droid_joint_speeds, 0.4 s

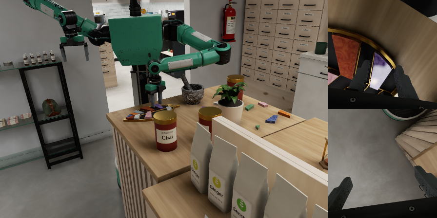R joints -13 126 24 132 122 -73 49, 393 -311 289, 0 0 -100, 0 100 0, 110. L joints 74 36 -93 118 -107 85 -53, 462 107 31, 0 0 -100, -70 71 0, 43. Torso joints 706. Base. Camera 1763 156 581, -91 -1 -41, 2 100 -5

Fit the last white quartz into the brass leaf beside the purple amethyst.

[0.00, 0.00, 0.00, 0.00, 0.00, 0.00, 0.00, 0.00, 0.04, 0.02, 0.03, 0.03, 0.05, 0.04, 0.01, 0.56, 0.000, 0.000, 0.000, 0.000]
